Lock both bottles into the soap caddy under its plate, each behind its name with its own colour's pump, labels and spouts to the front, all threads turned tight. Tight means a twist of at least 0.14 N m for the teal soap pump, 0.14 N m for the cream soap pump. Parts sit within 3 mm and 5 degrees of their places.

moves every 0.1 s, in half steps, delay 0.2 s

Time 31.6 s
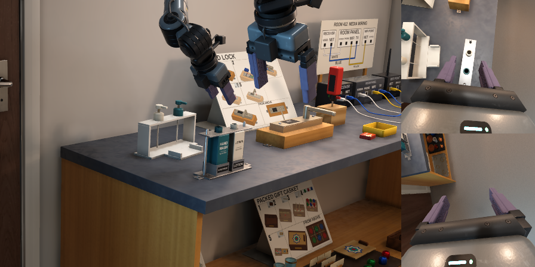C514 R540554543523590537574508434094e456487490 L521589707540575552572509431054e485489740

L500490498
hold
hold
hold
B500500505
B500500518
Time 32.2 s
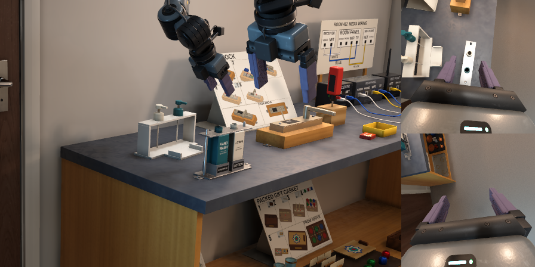C514 R540554543523590537574508434094e456487490 L520586707540575553572509432054e488487740

B500500535
B500500550
B500500558
B500500558
B500500551
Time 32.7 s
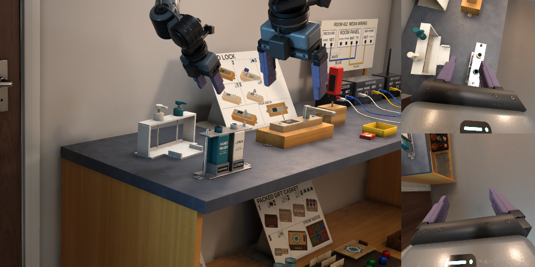C514 R549554557519590539582508443094e475487495 L509586716533575557580509441054e470487747

B500500537
B500500520
L500500498
hold
hold
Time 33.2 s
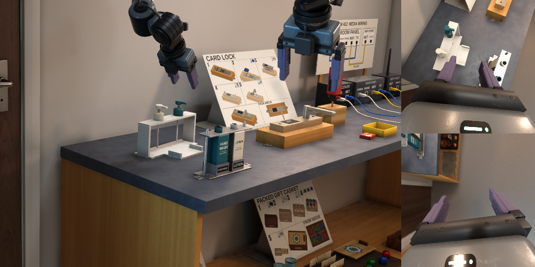C514 R556554574513590542589508456094e489487501 L494586726525575561588509453054e455487750

hold
L500500500
hold
L503500497499498496500
L510500491496494493500
L516500483494488491500
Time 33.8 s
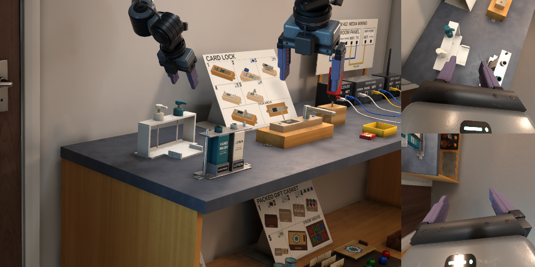C514 R556554573513590542589508455094e489487500 L494586725526575561588508453054e456487750

L519502479491484488500
L525500475489482482500
L532500471486476477500e506512490
L539498465483472473500e501516487
L540498461480468472500e497522482
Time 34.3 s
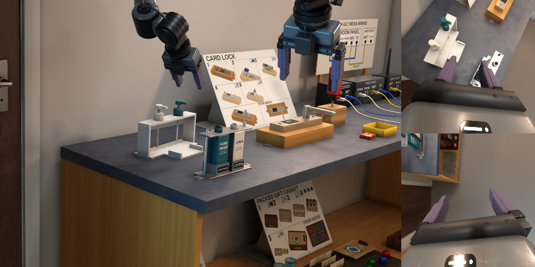C514 R556554573513590542589508455094e489487500 L501586719527577558594490469054e456491747

L543496458478462471500e496526478
L545494460476456469500e496528476
L547492457473452466500e497528474
L549490457472448464500e496530470
L552488460470442462500e494532469
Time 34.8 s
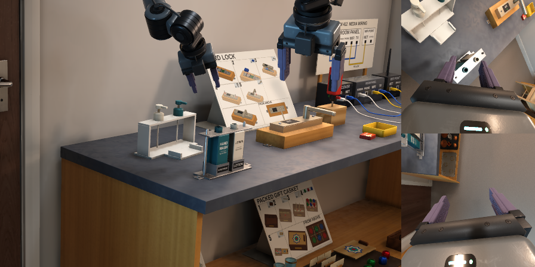C514 R556554573513590542589508455094e489487500 L513584708529580552591460511054e455498741

L549488465468438463500e490532468
L546486470467432461500e489532464
L545486476465428461500e488532460
L543486483465424461500e483532459
L538486494466418463500e481532459
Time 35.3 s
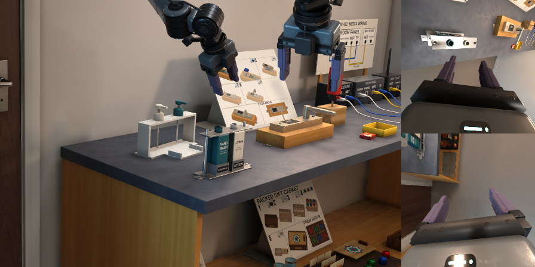C514 R556554573513590542589508455094e489487500 L527581699529585545545447572054e452507730

L542484510466414465500e480530455
L542484526469414469500e484528454
L539484546475420473500e489524457
L532486560478424479500e492522461
L521490567479426483500e492520461
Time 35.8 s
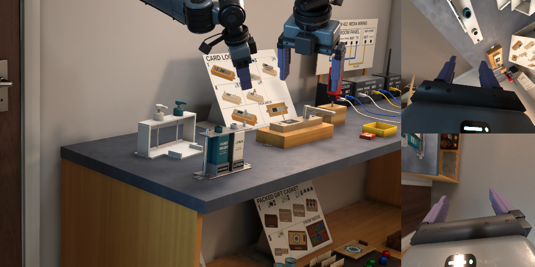C514 R556554573513590542589508455094e489487500 L538577704523589540462471588054e448515718

L508496572480426485500e492516461
L490504575481426488500e490516461
L474512575481426490500e490514461
L464518571482426492500e490512461
L456516563482430492500e488512462
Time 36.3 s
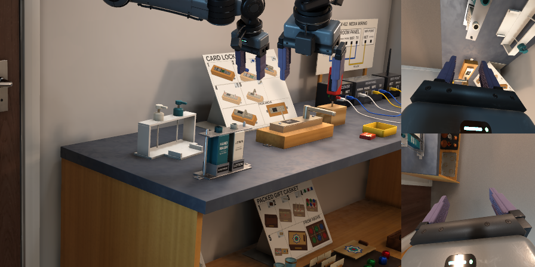C514 R556554573513590542589508455094e489487500 L539576722510594533413492548054e446520706

L452508554483438492500e486512460
L452498547483446490500e485510458
L451492543483450490500e487508456
L444494539485454491500
L435496537487456491500
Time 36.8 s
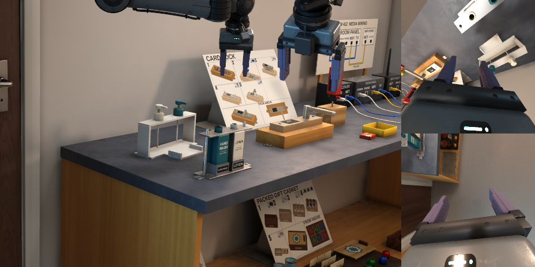C514 R556554573513590542589508455094e489487500 L526578737501598518401503489054e442523694

L428500535490458492500
L425504529491460496500
L422506526491462498500
L421506522492464500500e485500465
L422506516494468500500
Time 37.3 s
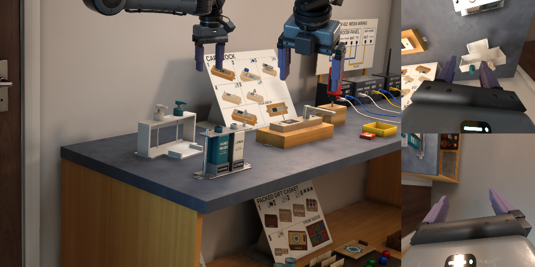C514 R556554573513590542589508455094e489487500 L507578747503600507414506450054e439524683

L426508511494472501500
L432506507494474501500
L437504506496476501500
L445506502499480502500
L455506501499484502500
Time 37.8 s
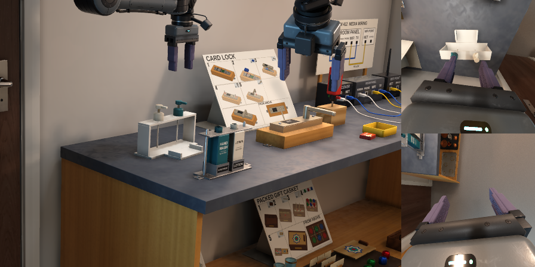C514 R556554573513590542589508455094e489487500 L486580750502600502432503427054e436524674

L463504501499488502500
L473502501499492502500
L484500500498496500500
L494500500500498500500
hold
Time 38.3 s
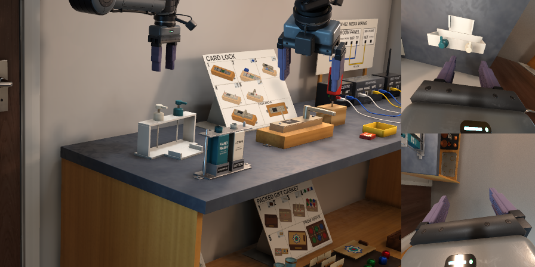C514 R556554573513590542589508455094e489487500 L476581750500600500441500419054e434524672

hold
hold
L500524502
L502554501
L503580497498500500500
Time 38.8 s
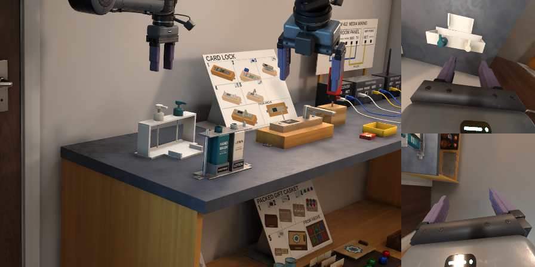C514 R556554573513590542589508455094e489487500 L475583751500600500442500419054e435524671

L500592498e545500491
L500574500e532500496
L500548500e520500499
L500524502e510500499
L500512500e504500499
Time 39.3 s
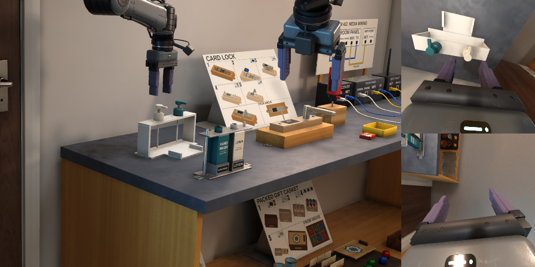C514 R556554573513590542589508455094e489487500 L476603750500600499442499419054e445524670

Le502500500
hold
L500500500
hold
hold
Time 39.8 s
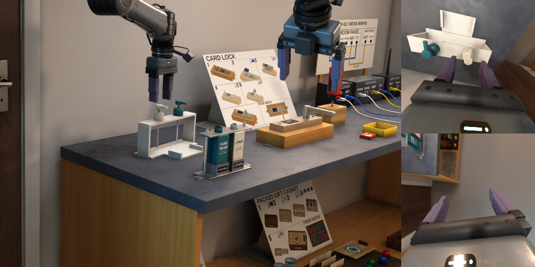C514 R556554573513590542589508455094e489487500 L475604750500600500442500419054e446524670

L498518500
L496538501500498500500
L498546500
L500546502
L500542500
L498532500502500500460
